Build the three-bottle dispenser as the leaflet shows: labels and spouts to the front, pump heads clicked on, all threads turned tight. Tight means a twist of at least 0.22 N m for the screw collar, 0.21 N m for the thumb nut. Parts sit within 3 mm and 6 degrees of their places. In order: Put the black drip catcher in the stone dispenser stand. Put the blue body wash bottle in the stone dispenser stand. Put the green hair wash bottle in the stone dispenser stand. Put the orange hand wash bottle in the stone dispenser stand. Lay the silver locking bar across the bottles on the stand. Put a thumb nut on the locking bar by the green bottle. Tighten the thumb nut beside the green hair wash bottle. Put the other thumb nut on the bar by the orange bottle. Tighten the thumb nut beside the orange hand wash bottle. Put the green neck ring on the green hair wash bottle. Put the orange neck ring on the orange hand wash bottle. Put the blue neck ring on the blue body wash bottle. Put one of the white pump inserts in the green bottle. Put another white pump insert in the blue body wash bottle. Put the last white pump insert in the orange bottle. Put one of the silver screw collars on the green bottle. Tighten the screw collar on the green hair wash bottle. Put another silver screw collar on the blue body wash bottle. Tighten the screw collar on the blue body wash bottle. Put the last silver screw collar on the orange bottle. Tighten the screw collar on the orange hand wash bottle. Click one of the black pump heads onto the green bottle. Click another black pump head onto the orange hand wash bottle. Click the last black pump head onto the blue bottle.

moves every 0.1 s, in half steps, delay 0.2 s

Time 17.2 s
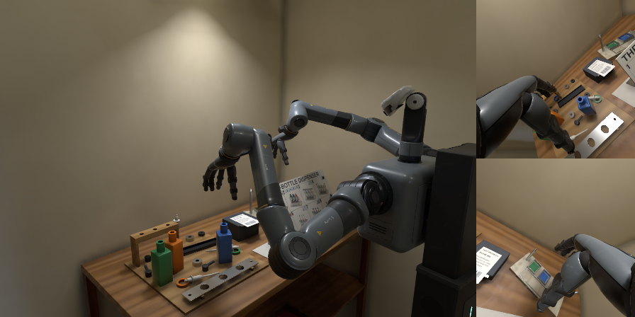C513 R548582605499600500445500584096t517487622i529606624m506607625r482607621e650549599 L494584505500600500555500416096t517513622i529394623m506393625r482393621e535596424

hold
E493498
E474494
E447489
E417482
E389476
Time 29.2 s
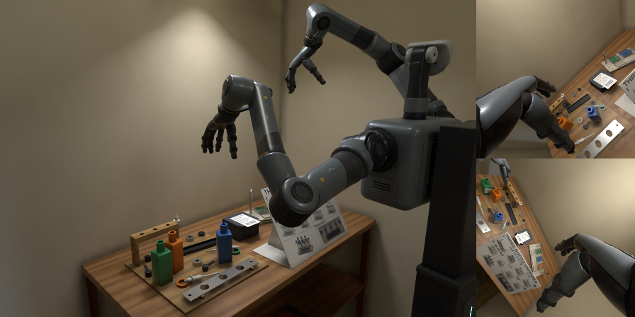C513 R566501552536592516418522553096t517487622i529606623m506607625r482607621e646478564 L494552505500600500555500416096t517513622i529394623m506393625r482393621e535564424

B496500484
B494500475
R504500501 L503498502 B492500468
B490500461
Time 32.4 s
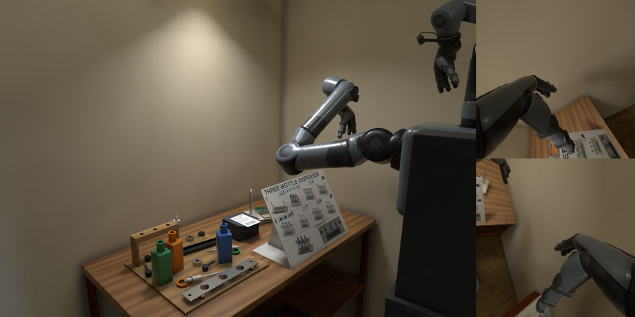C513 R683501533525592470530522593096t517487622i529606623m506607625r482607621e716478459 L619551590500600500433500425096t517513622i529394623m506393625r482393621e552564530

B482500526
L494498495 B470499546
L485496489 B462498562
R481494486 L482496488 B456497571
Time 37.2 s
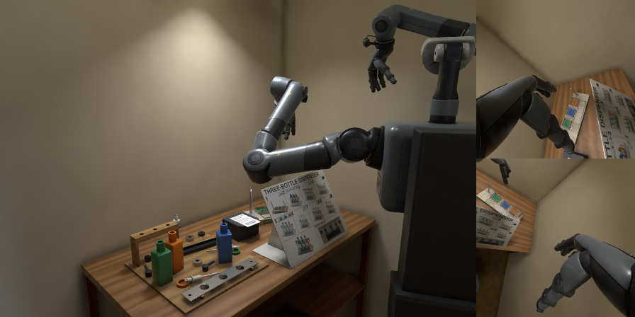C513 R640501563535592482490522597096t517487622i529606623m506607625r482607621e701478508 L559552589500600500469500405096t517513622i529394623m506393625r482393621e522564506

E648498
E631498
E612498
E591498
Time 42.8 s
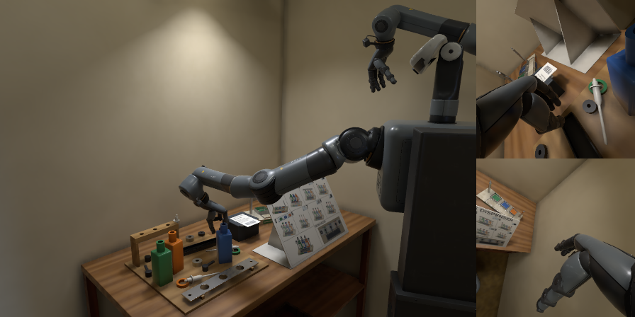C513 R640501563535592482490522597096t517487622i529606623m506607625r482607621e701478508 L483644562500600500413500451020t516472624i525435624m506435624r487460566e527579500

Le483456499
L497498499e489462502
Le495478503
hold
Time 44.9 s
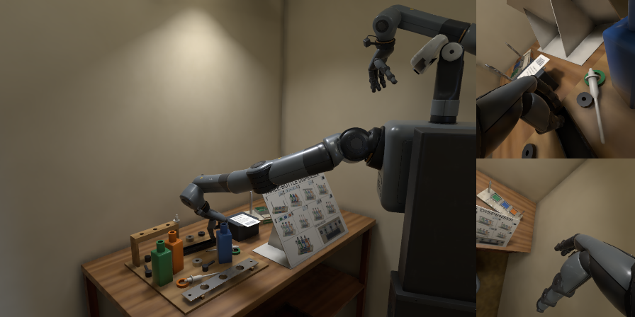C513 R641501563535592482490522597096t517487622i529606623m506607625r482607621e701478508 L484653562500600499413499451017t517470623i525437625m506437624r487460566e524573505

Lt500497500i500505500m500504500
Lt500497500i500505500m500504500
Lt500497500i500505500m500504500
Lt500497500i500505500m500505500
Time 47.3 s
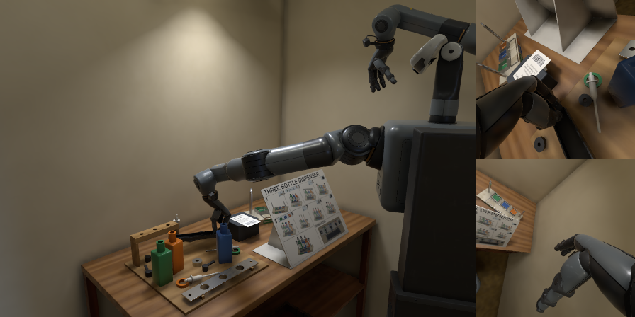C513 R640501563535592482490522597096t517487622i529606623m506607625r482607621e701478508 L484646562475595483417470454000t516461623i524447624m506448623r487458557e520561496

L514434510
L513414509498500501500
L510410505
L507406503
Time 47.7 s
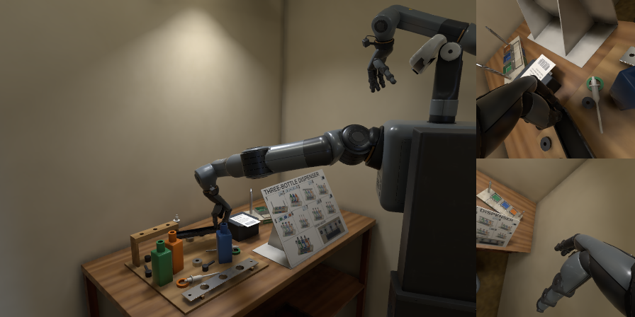C513 R640501563535592482490522597096t517487622i529606623m506607625r482607621e701478508 L485638563475595483417470454000t516462623i524447624m506448623r487458557e519557494

L503406501e500498481
L500406500i499512495m500507496r500499499e502512484
L496404498
L499404498499498498500
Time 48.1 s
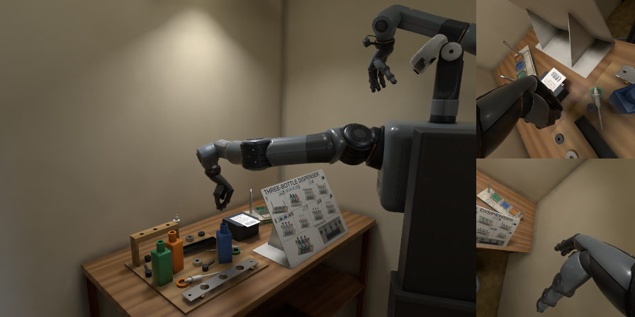C513 R641501563535592482490522597096t517487622i529606623m506607625r482607621e701478508 L487618564475595483417469454000t516457621i524449624m506451622r487458557e518551489

L502402499t504481492
L500402500m500507496
L499410498t503484493i499511496m500506497r500500499
L499446498t502492497i499507498m500502499r500499498e499478506
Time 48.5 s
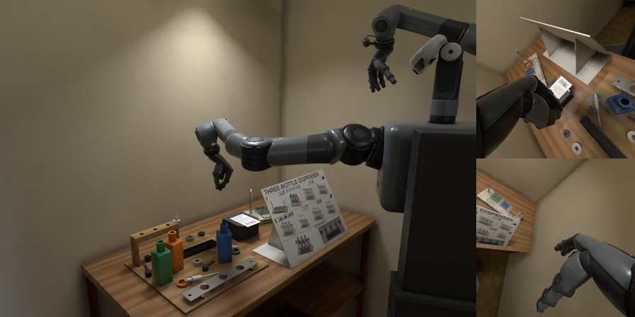C513 R640501563535592482490522597096t517487622i529606623m506607625r482607621e701478508 L486596564475595483417470453000t516457621i524449624m506451622r486457556e518549488

L500484500t501499499i500502499m500499501r500499498e499486503
Lt501503501i500501500m500497502r500500501
Lt500502500i500500499m500498501r500501503
Li500501500r500502504
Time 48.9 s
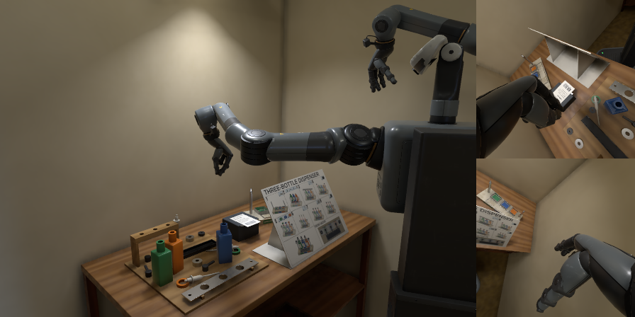C513 R641501563535592482490522597096t517487622i529606623m506607625r482607621e701479508 L486584564475595482417470453000t516458622i524449625m506450623r486457555e518545489

L501502502r500502504
L506508506t501495498i500503499m500502499r500501503
L511516514501500497500t502485495i499508497m500507497
L519524521501500494500t503484494i499508496m500507496r500499498e500516514
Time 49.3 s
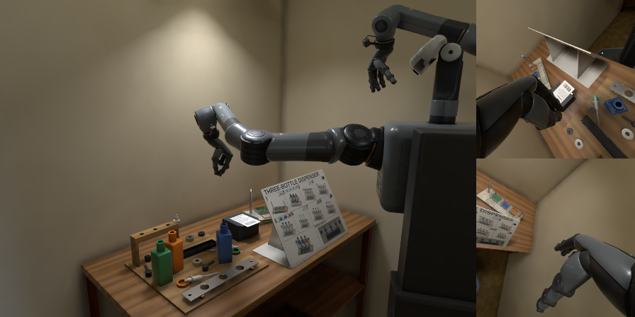C513 R640501563535592482490522597096t517487622i529606623m506607625r482607621e701479508 L486584564475595482417470453000t516461622i524449625m506448624r487459559e518545489

L527530530500500493500t502493498i500504498m500503499e501528521
L534536538500500493500t501502501i500499500m500498501e502528525
L542542547502502492500e503522527
L551546550501502490500t500501500r500500501e505530533
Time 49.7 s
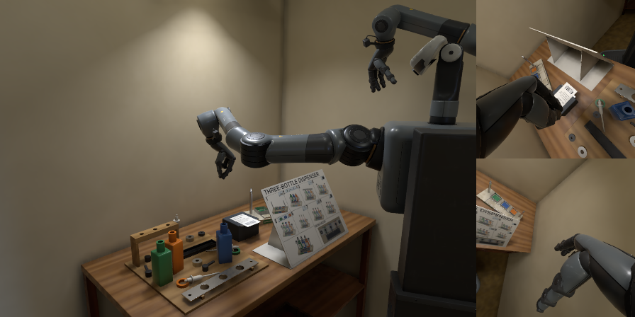C513 R640501563535592482490522597096t517487622i529606623m506607625r482607621e701479508 L490589569479596482416473453000t516458621i524449624m506450623r487458558e518548492

L561546558501502490500i500501500r500501502e506530539
L568546565502504489500r500501502e508528542
L575542568502504489500t501500500m500501500r500501502e510528546
L584538572502504492500t502491497i500506498m500505498e514528551
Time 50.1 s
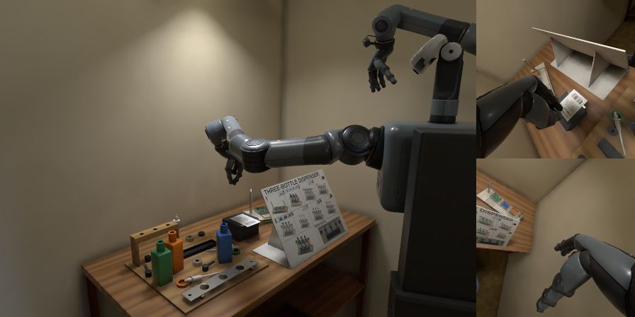C513 R640501563535592482490522597096t517487622i529606623m506607625r482607621e701478508 L502599580485597482414478455000t516460622i524448625m506448624r487458559e519554500

L592534572502506492500t503482492i499511495m500509495
L597530573503508493500t502488496i499507497m500505497r500499497
L600522574503506493500t501498499i500502499m500500499
L603514571502506496500t501502501i500499500m500498501e522508560
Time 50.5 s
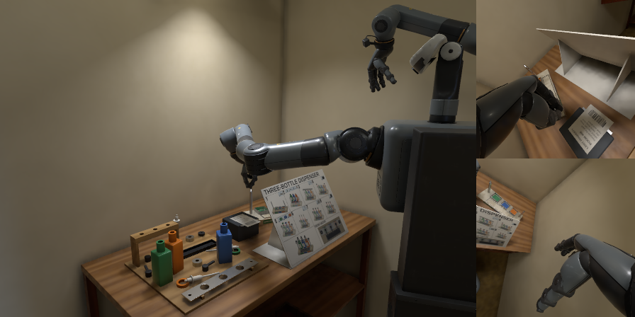C513 R640501563535592482490522597096t517487622i529606623m506607625r482607621e701478508 L520608595492598483411485458000t516458621i524449624m506450623r487459561e522559511

L602508565503508498500e521498555
L597502561503508498500t500501500i500501500r500500502e524494556
L595496558504506500500e525490553
L590490554506506501500r500500502e525486550
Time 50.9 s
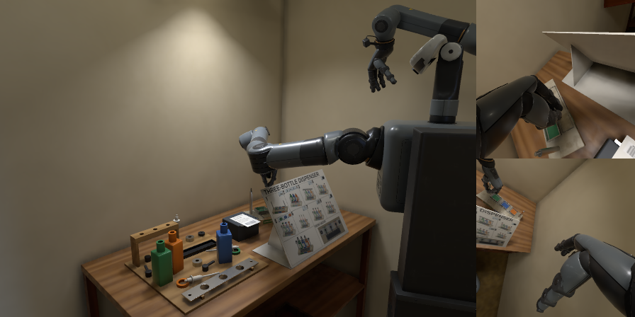C513 R640501563535592482490522597096t517487622i529606623m506607625r482607621e701478508 L542612610493598484408488463000t516460622i524448625m506449624r487458558e527561525

L584488548507506503500r500501502e524484544
L575484542505504504500t501499500e524480544
L567482538505504504500i500502499e522476538
L558482531507504503500e520478535
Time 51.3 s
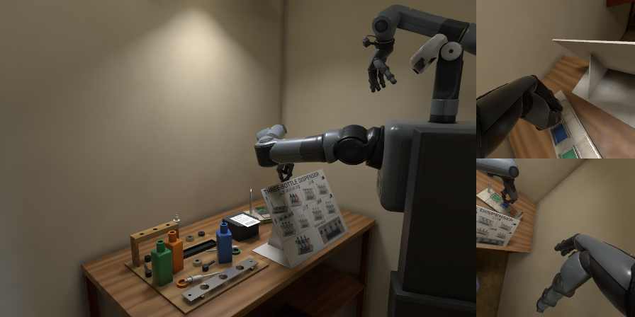C513 R640501563535592482490522597096t517487622i529606623m506607625r482607621e701478508 L562611622492599486406488467000t516460622i524448625m506449624r487458560e533558537

L548482526505502504500e517478527
L541482523505500504500t501498501e515478524
L534484519505500504500e513486516
L526488514504502502500t501498500e510488512
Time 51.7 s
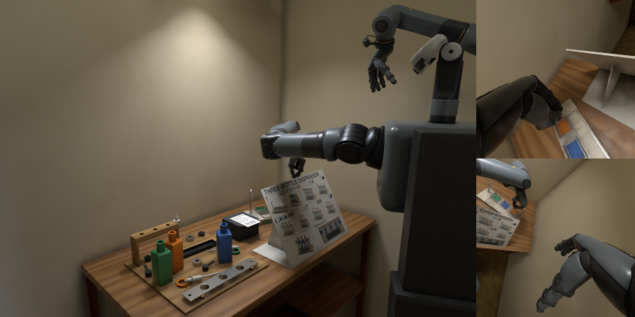C513 R640501563535592482490522597096t517487622i529606623m506607625r482607621e701478508 L575607630488599489406485469000t516460622i524449624m506449624r487459561e538554545

L518490510e507488507
L510492505503500501500e502494503
L505496504e500494500
hold
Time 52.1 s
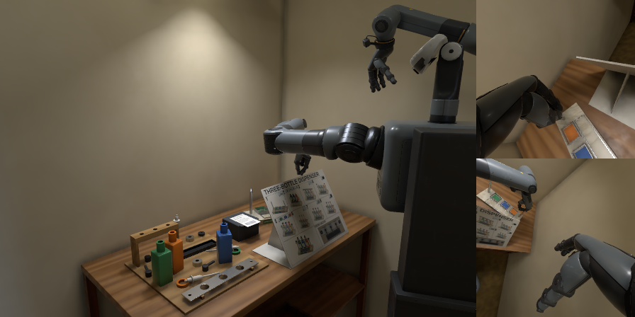C513 R640501563535592482490522597096t517487622i529606623m506607625r482607621e701478508 L581604633486599492406484470000t516459623i524448625m506448624r487459561e540551548

hold
hold
L502542499
L502582499
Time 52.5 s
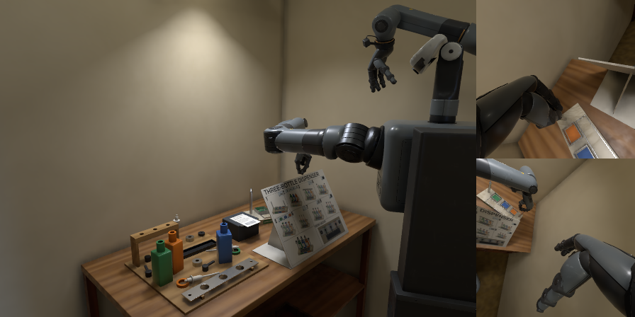C513 R640501563535592482490522597096t517487622i529606623m506607625r482607621e701478508 L581604634486599493406484469000t516459623i524448625m506448624r487459561e540550548

L500598500
L498596501
L500598500
L502594499
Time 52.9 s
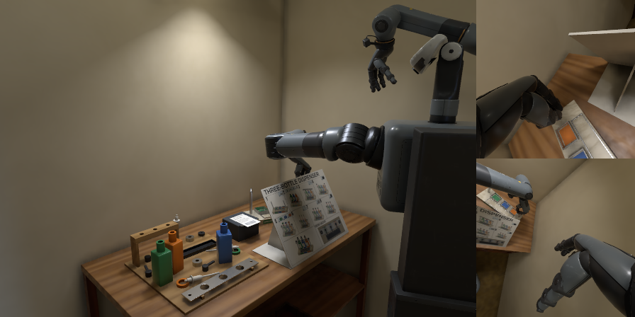C513 R640501563535592482490522597096t517487622i529606623m506607625r482607621e701478508 L581621634486599492406484469000t516459623i524448625m506448624r487459561e542556549

L502582499
L501568497
L502540499
hold
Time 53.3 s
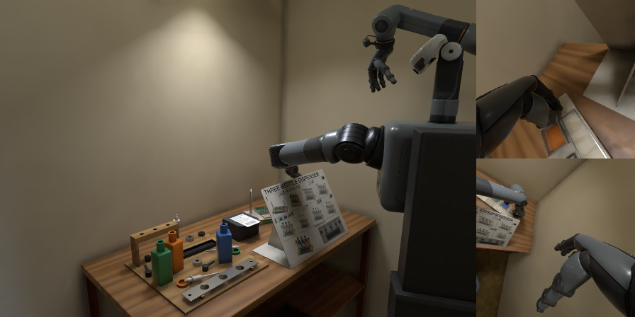C513 R640501563535592482490522597096t517487622i529606623m506607625r482607621e701478508 L581640634486599492406484469000t516459623i524448625m506448624r487459561e546565550

hold
hold
hold
L500460500e487472501
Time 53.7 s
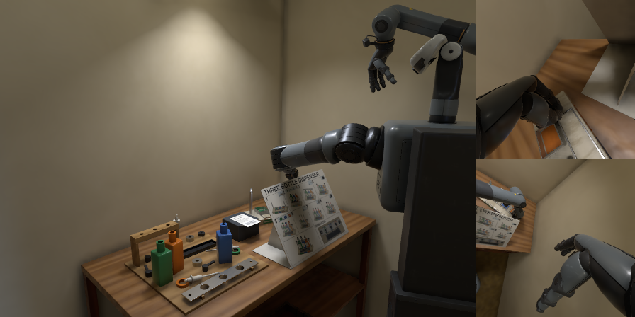C513 R640501563535592482490522597096t517487622i529606623m506607625r482607621e701478508 L581644634486599493406484469000t516459623i524448625m506448624r487459561e548567550

L498422501t501502500i500499500m500497500r500500501e477458498
L498406501t501508501i501492501m500491501r500500504
L501410497t500511501i501488500m500488500r500501505
L502406499t500510501i501488500m500490500
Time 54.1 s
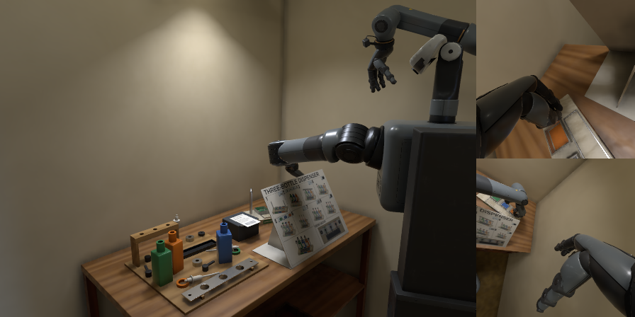C513 R640501563535592482490522597096t517487622i529606623m506607625r482607621e701478508 L581633634486599493406484469000t517460623i524447625m506447624r487459562e545562550

L502408499i501493500r500500502
L500410500t500502500
L500410500
L500410500e498460504
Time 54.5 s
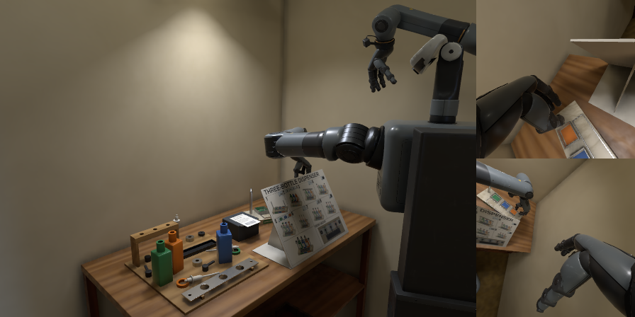C513 R640501563535592482490522597096t517487622i529606623m506607625r482607621e701478508 L581613634486599493406484469020t517471624i525435625m506435624r487460566e541555548

L502414499e499466503
L500446500e500484500
L500484500e501492502
Le502498503
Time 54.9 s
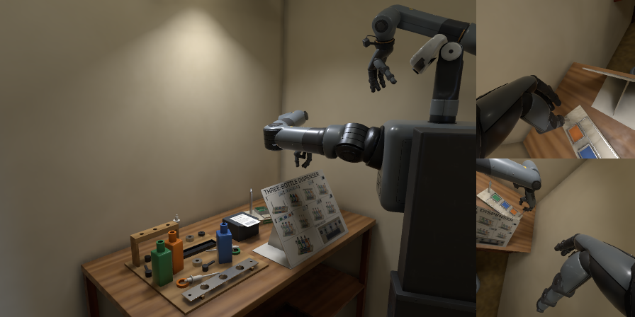C513 R640501563535592482490522597096t517487622i529606623m506607625r482607621e701478508 L581594634486599493406484469020t517471624i525435625m506435624r487460567e540547548

hold
hold
hold
L498502497
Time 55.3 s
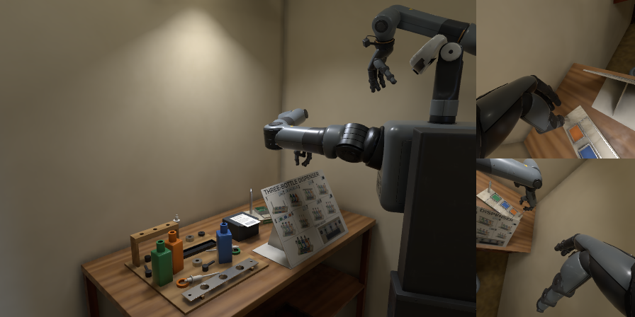C513 R640501563535592482490522597096t517487622i529606623m506607625r482607621e701478508 L581594634486599493406484469020t517471624i525435625m506435624r487460567e540546548

L492508495
L485514495498500497500
L478522492497502495500e495518492
L470530486497502495500e490528485
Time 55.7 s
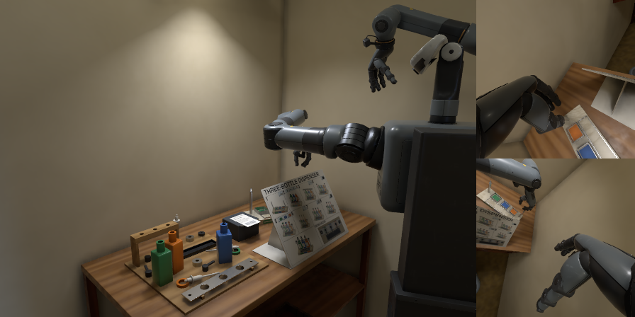C513 R641501563535592482490522597096t517487622i529606623m506607625r482607621e701478508 L580595633486599492406484469020t517471624i525435625m506435624r487460567e540546548

L459536481496500493500e487528484
L450540478495500492500e486528478
L442546473496500491500e483528473
L433550467496500491500e481530467
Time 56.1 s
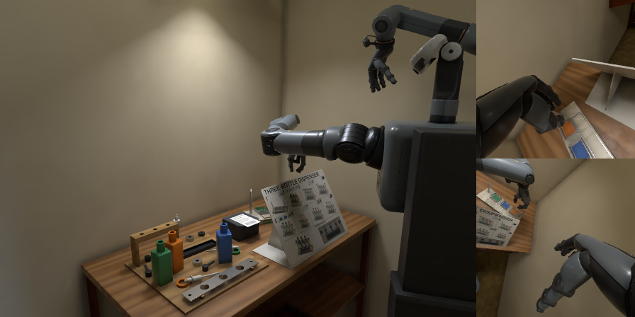C513 R640501563535592482490522597096t517487622i529606623m506607625r482607621e701478508 L573602630491599490405488470020t517471624i525435625m506435624r487460567e538551545

L425554461496500491500e479530461
L416554452498498489500e476532456
L408550445499496491500e476530451
L400550438499494491500e477526446
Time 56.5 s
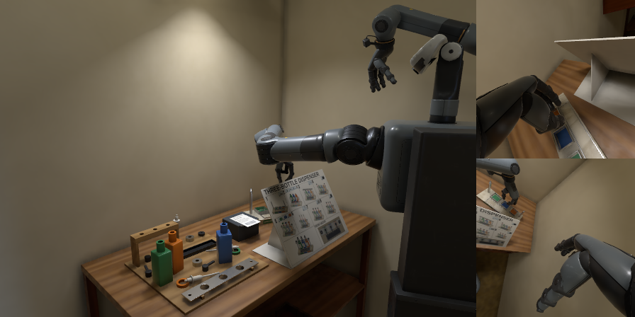C513 R640501563535592482490522597096t517487622i529606623m506607625r482607621e701478508 L558613622498599488405495470020t517471624i525435625m506435624r487460567e534558538

L397546429499492491500e476520441
L393540424501492494500e477514439
L392532417502492496500e478510436
L391526413503492498500
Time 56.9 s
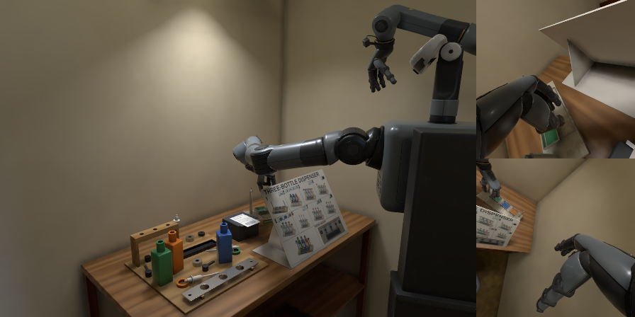C513 R640501563535592482490522597096t517487622i529606623m506607625r482607621e701478508 L535623608506599488406501465020t517471624i525435625m506435624r487460567e528563526

L394518409504490500500
L400508412504490500500
L406502413504492502500
L415494417505494504500
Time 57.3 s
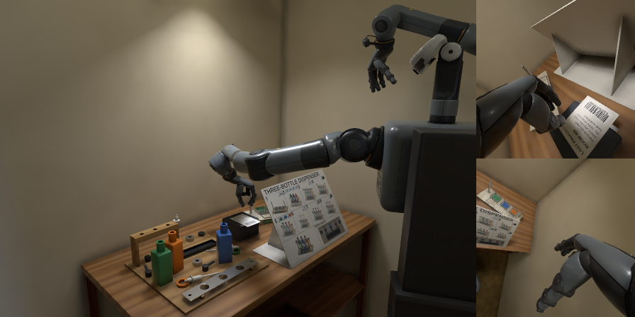C513 R640501563535592482490522597096t517487622i529606623m506607625r482607621e701478508 L511628589508599493409504459020t517471624i525435625m506435624r487460567e523564511

L424490423505494504500
L434488431503494505500
L443486441503494505500
L455484453503496505500e496480472
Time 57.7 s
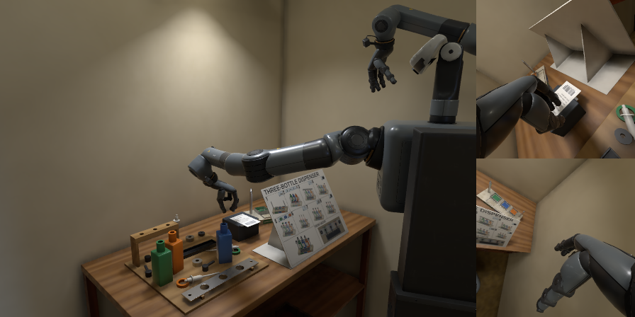C513 R640501563535592482490522597096t517487622i529606623m506607625r482607621e701478508 L493626572506600498411504454020t517471624i525435625m506435624r487460567e520562500

L467488464503498505500
L479492475
L491496489
L498498497
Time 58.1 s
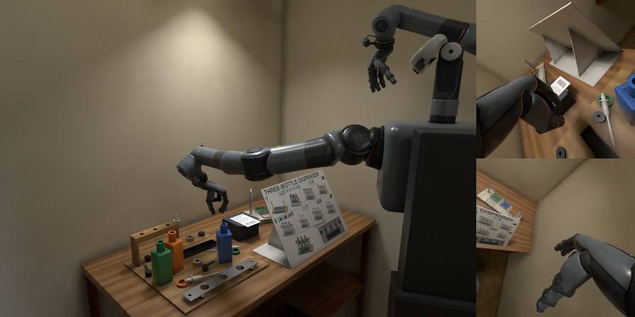C513 R640501563535592482490522597096t517487622i529606623m506607625r482607621e701478508 L483623562502600501412502452020t517471624i525435625m506435624r487460567e519559493

hold
L500500500
hold
L500516500
L502556499
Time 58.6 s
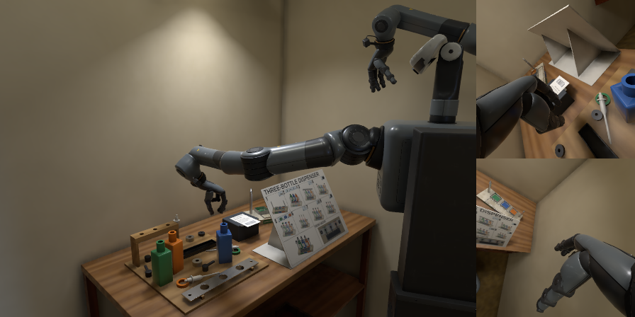C513 R640501563535592482490522597096t517487622i529606623m506607625r482607621e701478508 L483623561502600501412502452020t517471624i525435625m506435624r487460567e519558493

L503586501
L501588502
L501564502
L503530501
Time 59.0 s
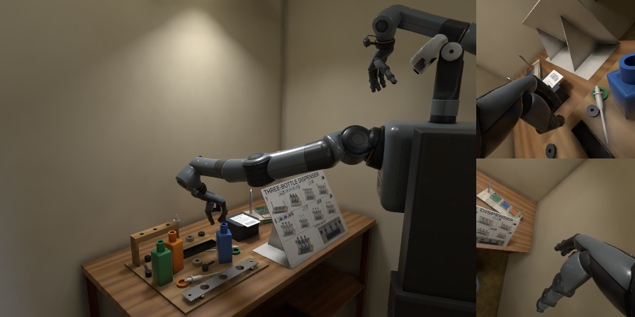C513 R640501563535592482490522597096t517487622i529606623m506607625r482607621e701478508 L483636561502600501412502452020t517471624i525435625m506435624r487460567e521564496

L502506499
hold
hold
L500500500498498501500
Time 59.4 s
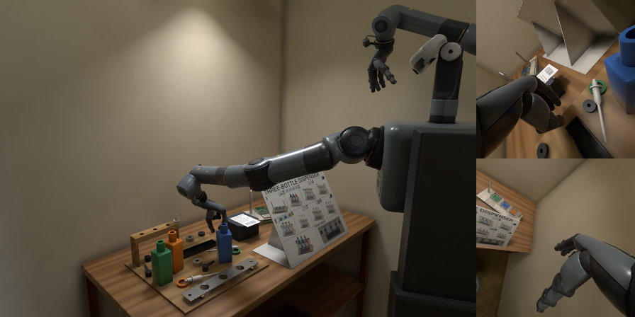C513 R640501563535592482490522597096t517487622i529606623m506607625r482607621e701478508 L483642561502600501412502452020t517471624i525435625m506435624r487460567e522569500

L493500497496494505500e495486489
L488500489493490512500
L489500486491486515500
L491500487491486513500
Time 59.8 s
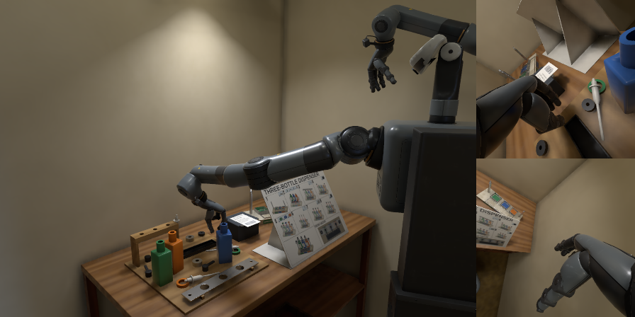C513 R640501563535592482490522597096t517487622i529606623m506607625r482607621e701478508 L482643561499600498414499449020t517471624i525435625m506435624r487460567e522567498

L495498492495492508500
hold
hold
hold
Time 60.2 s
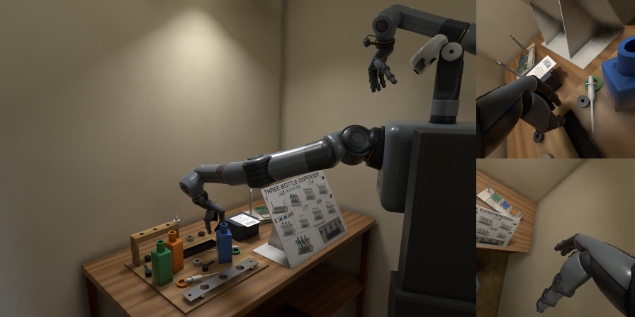C513 R640501563535592482490522597096t517487622i529606623m506607625r482607621e701478508 L480642558492599493419489443020t517471624i525435625m506435624r487460567e521564493

hold
L504520500
L504540500
L503546501
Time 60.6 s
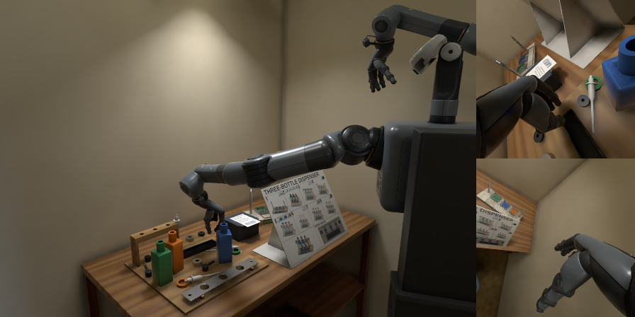C513 R640501563535592482490522597096t517487622i529606623m506607625r482607621e701478508 L480643558492599493419489443020t517471624i525435625m506435624r487460567e521564493

L501540502
L500532500500500500500
L502522499e503506515
L502510499
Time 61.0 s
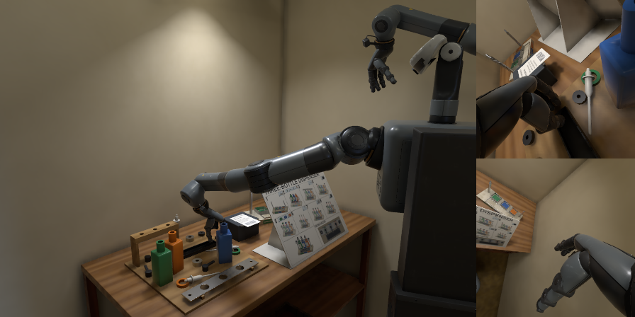C513 R640501563535592482490522597096t517487622i529606623m506607625r482607621e701478508 L480652558492599493419490443020t517471624i525435625m506435624r487460567e522569496

hold
hold
hold
L500502500t500496500i500503500m500502500
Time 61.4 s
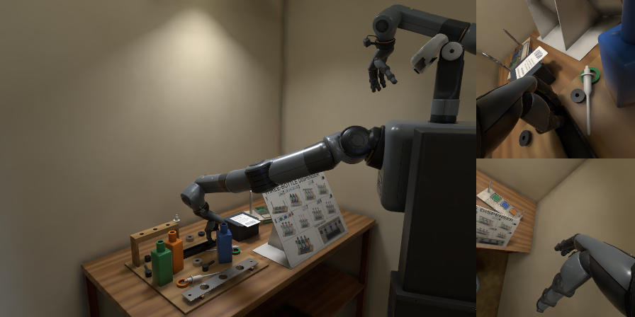C513 R641501563535592482490522597096t517487622i529606623m506607625r482607621e701478508 L480654558492599493419490443020t517471624i525435625m506435624r487460567e523570498

L500500500t500494500i499506500m500505500
L499498498
Lt500494500i499506500m500505500
L500500500t500495500i499506500m500505500
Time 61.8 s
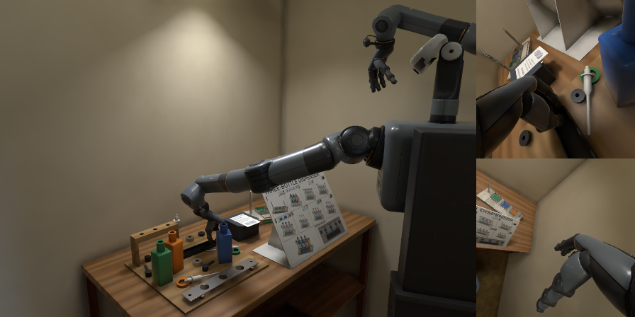C513 R640501563535592482490522597096t517487622i529606623m506607625r482607621e701478508 L480654558492599493419489443013t517468624i525439625m506438624r487460567e523570498

Lt500495500i500501499m500505500
Lt500494500i500500499m500505500
Lt500494499m500505500
Lt501494498i500504499m500502499
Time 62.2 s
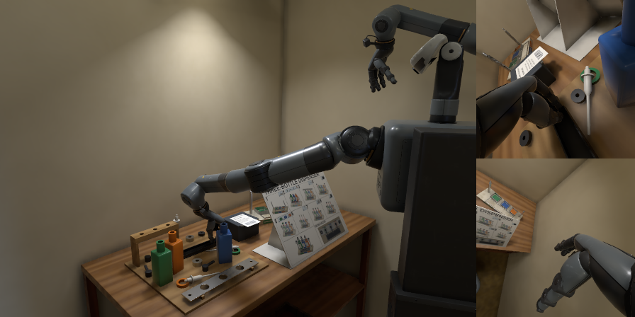C513 R641501563535592482490522597096t517487622i529606623m506607625r482607621e701478508 L480654558492599493419489443003t517463624i524443625m506444625r487460567e523570498

Lt502483493i499510497m500507496r500500498
Lt504474487i499515494m500512492r500500497
Lt504472486i499515494m500514492r500500497
Lt504472486i499516493r500500497
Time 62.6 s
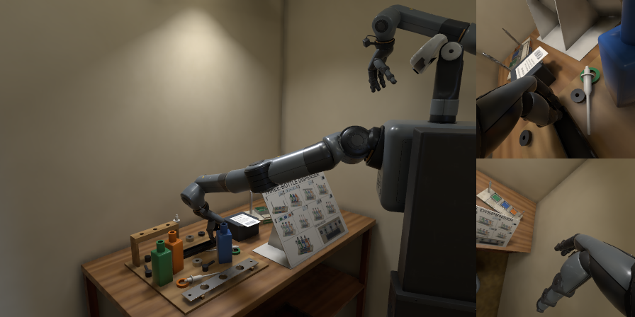C513 R640501563535592482490522597096t517487622i529606623m506607625r482607621e701478508 L480654558492599493419489443000t517459623i524444624m506446624r487460565e523570498

L500498500r500500497
L500494500498500501500i499515494r500500497
L499482503492500510500r500500497
L499472503486500516500
